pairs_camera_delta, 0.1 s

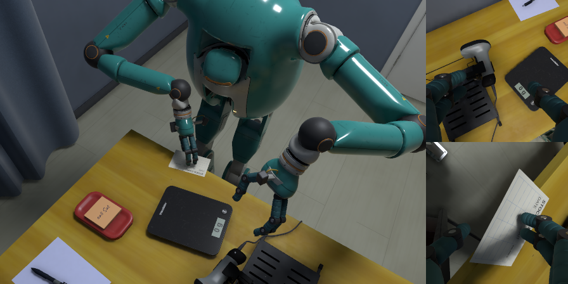R -85 48 1183, 8 90 43, 33 38 -86, 66, tips 0 -45 146, 12 39 146, -12 39 146. L 84 160 781, -52 74 42, -49 -67 56, 81, tips 0 50 145, 12 -48 147, -12 -49 147. Camera 963, 7 -62 -78

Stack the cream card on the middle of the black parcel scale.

R: position x=+5 y=+8 z=+0 rotation rx=-9.0 ry=+2.2 rz=-2.6 grip=-9 thumb thumb_x=+0 thumb_y=+5 thumb_z=+0 index index_x=+0 index_y=-5 index_z=+0 middle middle_x=+0 middle_y=-5 middle_z=+0 | L: position x=+0 y=+0 z=+0 grip=+1 thumb thumb_x=+0 thumb_y=+1 thumb_z=+0 index index_x=+0 index_y=+0 index_z=+0 middle middle_x=+0 middle_y=-1 middle_z=+0
